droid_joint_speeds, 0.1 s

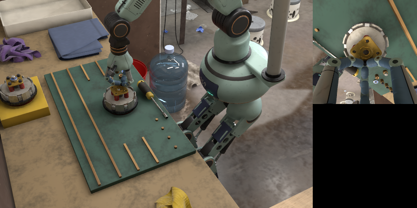R joints 0 19 108 1 43 71, 442 -2 104, 0 1 -100, 32 -95 -1, 10, tips 0 -12 132, 11 7 133, -12 7 133. Torso joints 228. Base. Camera 785 989 940, -33 -67 -67, -90 44 0

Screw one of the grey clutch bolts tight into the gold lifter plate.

[0.00, 0.00, 0.00, 0.00, 0.00, 0.00, 0.98, 0.000, 0.025, 0.001, -0.023, -0.022, 0.002, 0.018, -0.009, 0.001, 0.000, 0.000, 0.000, 0.00]
